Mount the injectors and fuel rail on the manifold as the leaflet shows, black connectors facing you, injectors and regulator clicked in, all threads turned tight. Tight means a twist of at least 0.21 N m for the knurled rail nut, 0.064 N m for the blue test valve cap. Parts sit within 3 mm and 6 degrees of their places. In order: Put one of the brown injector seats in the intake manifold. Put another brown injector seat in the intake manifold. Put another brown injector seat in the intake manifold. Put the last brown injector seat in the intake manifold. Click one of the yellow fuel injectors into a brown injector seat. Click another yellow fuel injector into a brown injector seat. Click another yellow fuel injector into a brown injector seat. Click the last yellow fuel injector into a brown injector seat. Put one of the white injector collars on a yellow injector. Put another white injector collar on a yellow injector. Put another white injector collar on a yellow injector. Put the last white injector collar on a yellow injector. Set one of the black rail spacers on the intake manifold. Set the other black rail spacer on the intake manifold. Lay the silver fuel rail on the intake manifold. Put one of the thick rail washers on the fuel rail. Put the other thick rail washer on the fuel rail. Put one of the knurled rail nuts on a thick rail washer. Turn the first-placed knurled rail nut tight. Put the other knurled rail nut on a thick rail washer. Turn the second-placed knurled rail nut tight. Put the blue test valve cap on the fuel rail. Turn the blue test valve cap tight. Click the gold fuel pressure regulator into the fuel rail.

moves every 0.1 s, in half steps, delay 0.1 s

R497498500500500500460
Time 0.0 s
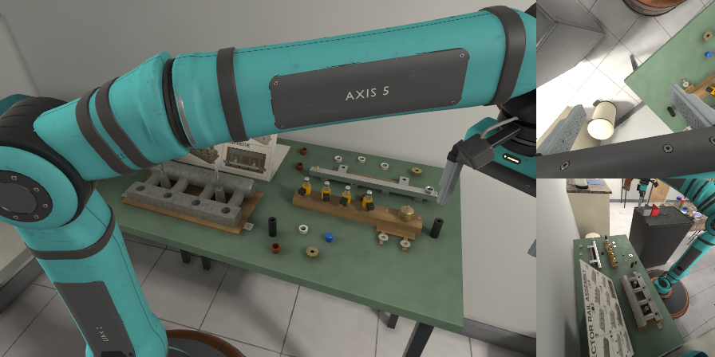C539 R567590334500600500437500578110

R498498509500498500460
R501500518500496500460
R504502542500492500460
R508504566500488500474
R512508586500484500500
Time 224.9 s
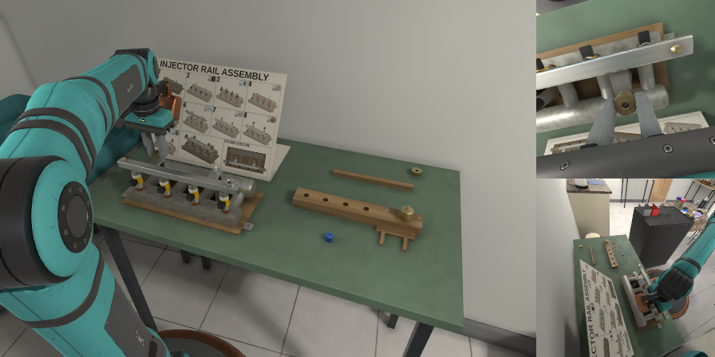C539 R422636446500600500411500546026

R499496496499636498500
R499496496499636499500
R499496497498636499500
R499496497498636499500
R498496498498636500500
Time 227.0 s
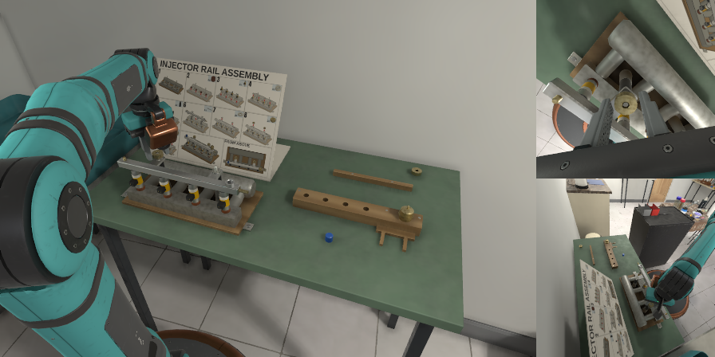C539 R422636446500600500575500566035

R500498497500364500500
R499498498500364500500
R500498498500366500500
R498498498500366500500
R500498498502366500500
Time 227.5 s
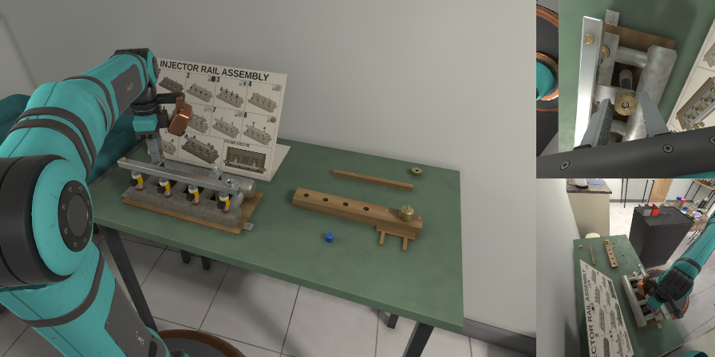C539 R422636446500600500482500598035

R499498497502364501500
R499496497502364501500
R500496497500366500500
R501498497500366500500
R499498498500366500500
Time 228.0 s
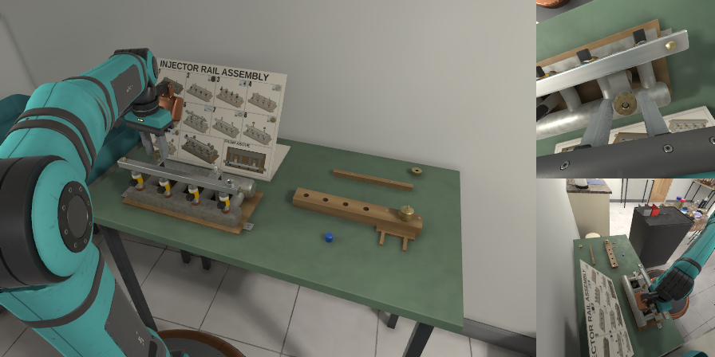C539 R422636446500600500406500535035

R500498498500364502500
R500498498500364502500
R501498498499366502500
R499498497500366500500
R500498497500366500500
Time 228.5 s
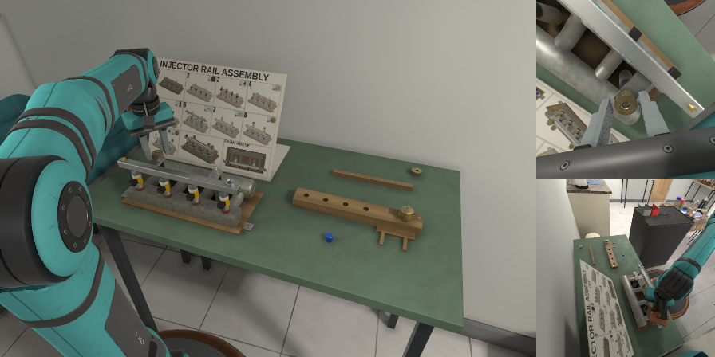C539 R422636446500600500422500437035

R500498497500364500500
R499498498500366500500
R499498498500366500500
R500498498500366500500
R500498498500364502500
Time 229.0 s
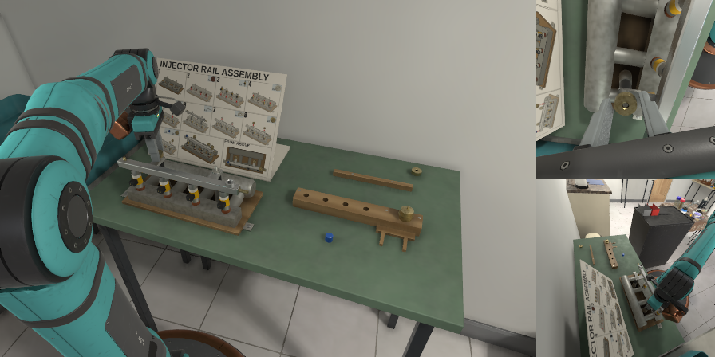C539 R422636446500600500513500401035

R499498497499364502500
R499496497500364500500
R500496497500374500500
R499498498500412500500
R499498498500456500500
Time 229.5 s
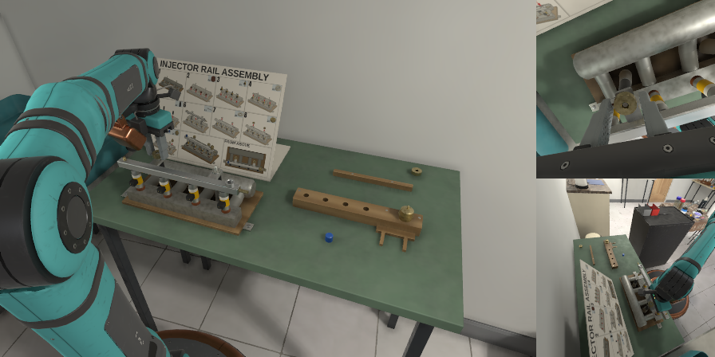C539 R422636446500600500592500460035

hold
R499498496500498498465
hold
R500498498500500500500
hold
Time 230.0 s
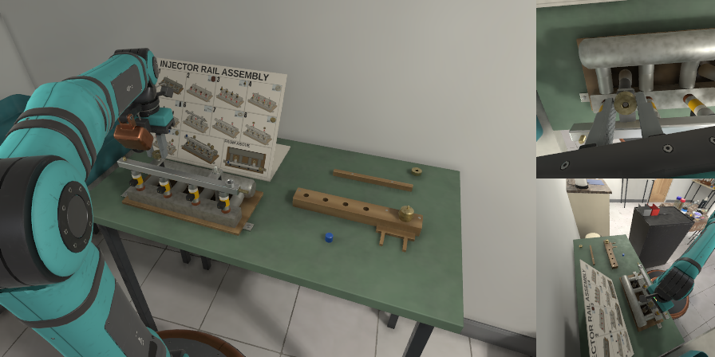C539 R422636446500600500598500479027

R500498498500508500500
R500498498500546500500
R500498498500590500500
R499498498500620500500
R499498498500630500500
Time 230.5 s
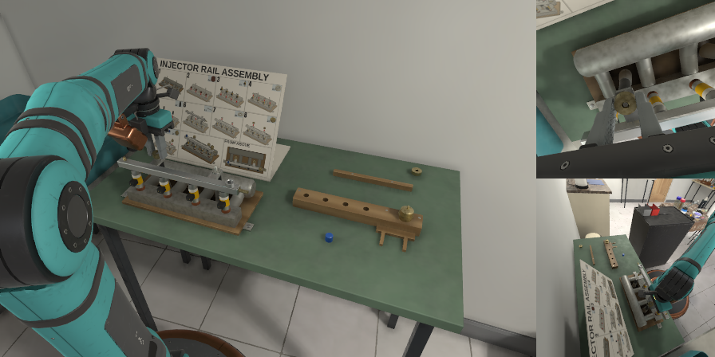C539 R422636446500600500585500448027

R500498497500634500500
R500498497500634500500
R499498497501634498500
R501498498501634498500
R500498498500634498500
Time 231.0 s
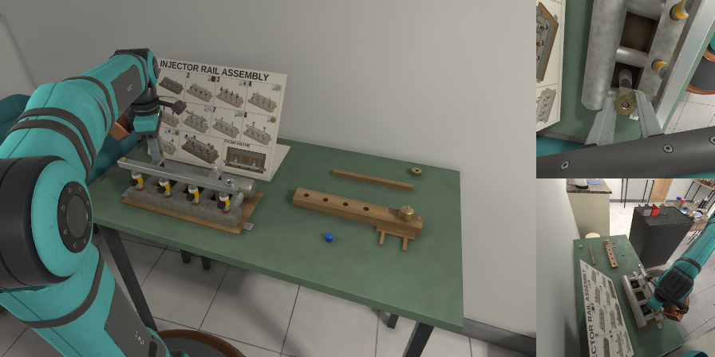C539 R422636446500600500501500400027

R500498496500634500500
R501498496500634500500
R501498497500634500500
R500498497500634500500
R500498497500634500500
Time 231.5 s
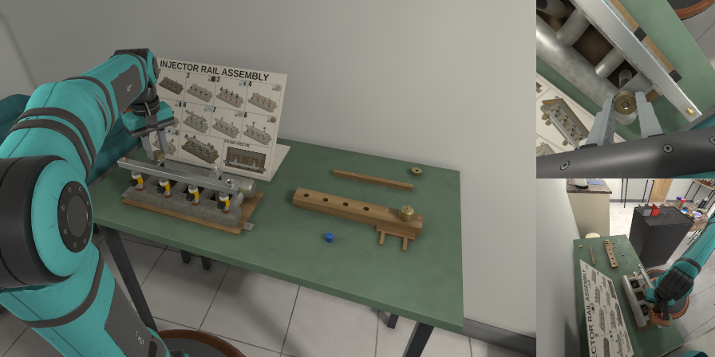C539 R422636446500600500415500448027

R500496496500636500500
R499496496500636500500
R500496496500634500500
R499496496500634500500
R499496496500634500500
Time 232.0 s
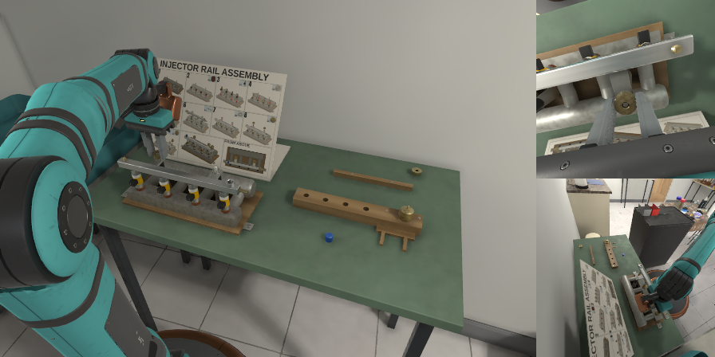C539 R422636446500600500411500546027

R499496496500634500500
R499496496500634500500
R499496497498634499500
R499496497498634499500
R498496498500634500500
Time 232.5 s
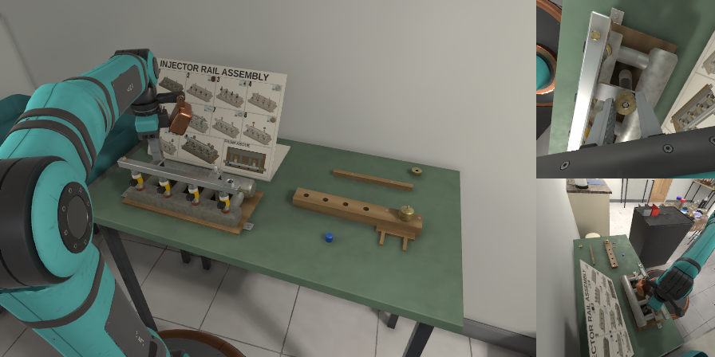C539 R422637446500600500493500600027

R498496496500636500500
R499496496500636500500
R501496497498636501500
R500496497498628501500
R500498497500590500500
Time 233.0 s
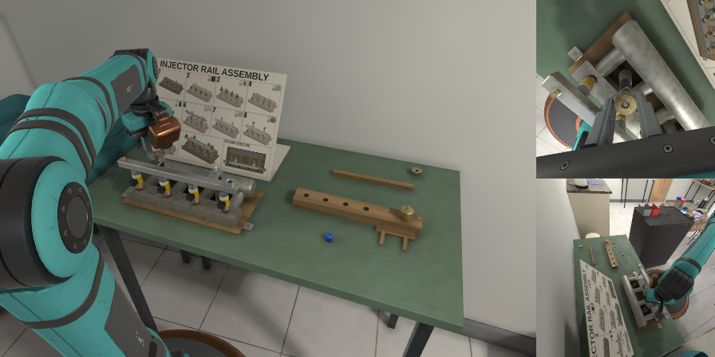C539 R422636446500600500581500558027

R499498497500548500500
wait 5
R499500497
R499502497
hold
hold
R499502497500500500515
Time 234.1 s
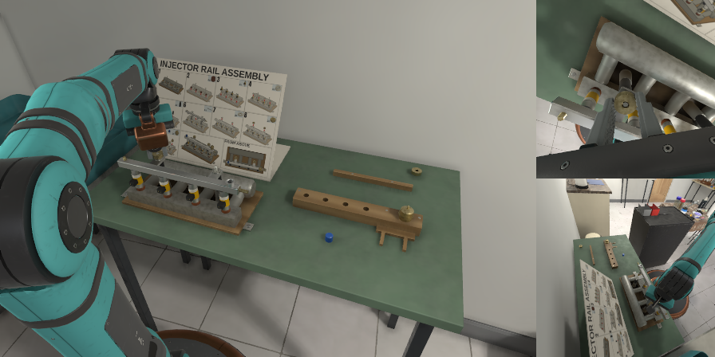C539 R422636446500600500595500532027

hold
hold
hold
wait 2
R501484498
R503470499500500500504
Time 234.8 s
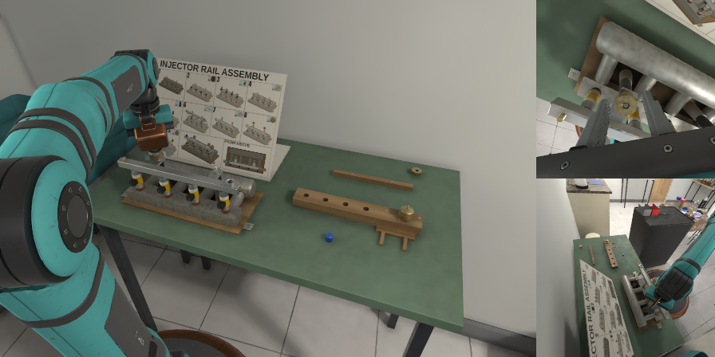C539 R422637446500600500595500532042

R515456501500498500500
R532454500500494500500
R566464503500486500500
R596478504500478500500
R619496506500474500500
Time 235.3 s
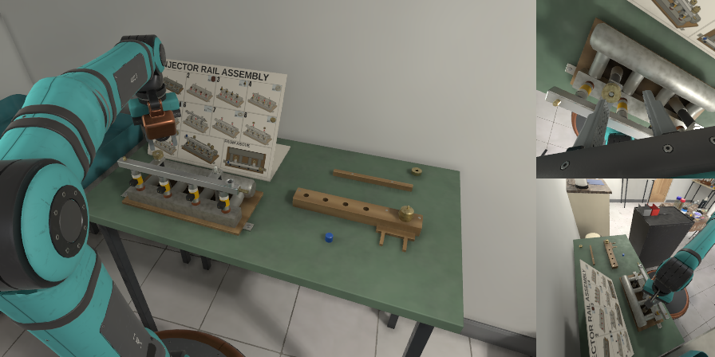C539 R429629447500600500593500537046

R629508508501472498500
R633514509501472498500
R633518508501472498500
R632518507501472498500
R633520506501470498500
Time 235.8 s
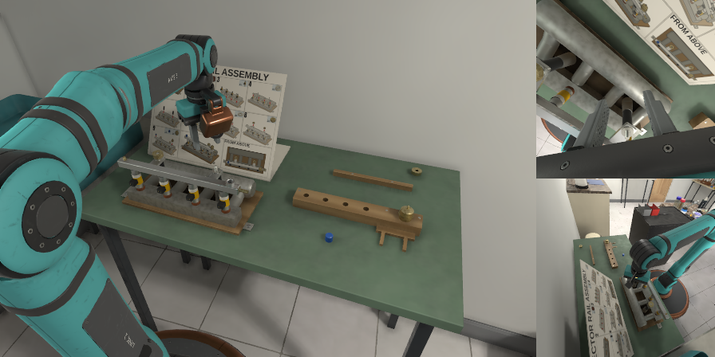C539 R457631449499600500583501555046

R634518508500470497500
R634518510500472497500
R634520509500472497500
R632520507501472499500
R634520507501470499500
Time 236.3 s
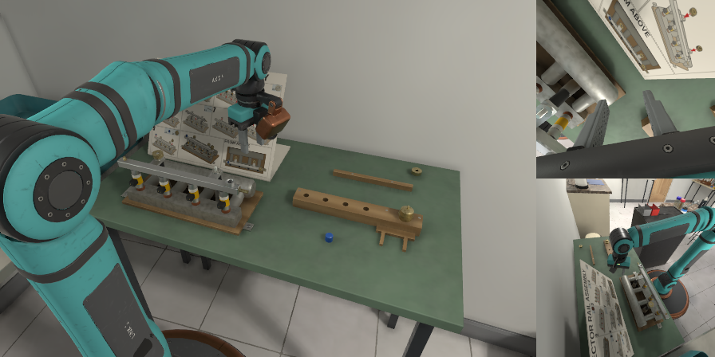C539 R487636451499600500569501572046

R634518508500470497500
R634518508500472497500
R632520508500472497500
R632522508501472497500
R633522508501470497500
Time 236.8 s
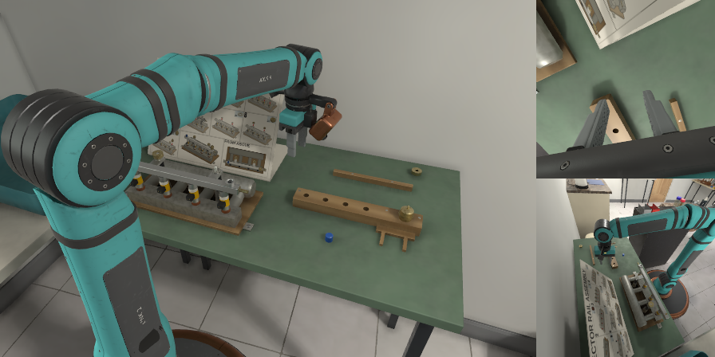C539 R516640453499600500552500586046

R634522509501470497500
R632522508501472497500
R631524508499472498500
R631522509499472498500
R633524510500470500500
